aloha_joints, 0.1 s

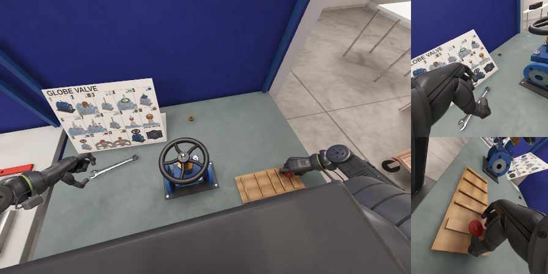R joints -43 50 22 98 96 -66 -94, 242 -418 19, 0 0 -100, 35 94 0, 28, tips 13 11 91, 13 67 92, 5 37 62, -9 33 56, -18 33 50. L joints -56 68 36 127 93 -35 -6, 358 302 191, 0 -40 -92, -93 33 -14, 25, tips 13 -13 90, 13 -66 91, 6 -36 62, -8 -33 56, -18 -33 50. Torso joints 811. Base. Head -13 58. Camera 118 -16 667, 51 -12 -85, -23 -97 0
[-0.983, 1.181, 0.626, 2.221, 1.625, -0.616, -0.111, 0.32, 0.013, -0.013, 0.090, 0.013, -0.066, 0.091, 0.006, -0.036, 0.062, -0.008, -0.033, 0.056, -0.018, -0.033, 0.050, -0.753, 0.868, 0.384, 1.710, 1.672, -1.159, -1.633, 0.35, 0.013, 0.011, 0.091, 0.013, 0.067, 0.092, 0.005, 0.037, 0.062, -0.009, 0.033, 0.056, -0.018, 0.033, 0.050, 0.811, 0.000, 0.000, 0.000, -0.231, 1.014]

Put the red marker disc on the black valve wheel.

[-0.982, 1.181, 0.626, 2.220, 1.625, -0.616, -0.112, 0.32, 0.013, -0.013, 0.090, 0.013, -0.067, 0.092, 0.006, -0.036, 0.062, -0.008, -0.033, 0.056, -0.018, -0.033, 0.049, -0.736, 0.863, 0.364, 1.692, 1.666, -1.153, -1.645, 0.35, 0.013, 0.011, 0.091, 0.013, 0.067, 0.092, 0.005, 0.037, 0.062, -0.009, 0.034, 0.056, -0.018, 0.033, 0.050, 0.811, 0.000, 0.000, 0.000, -0.230, 1.013]
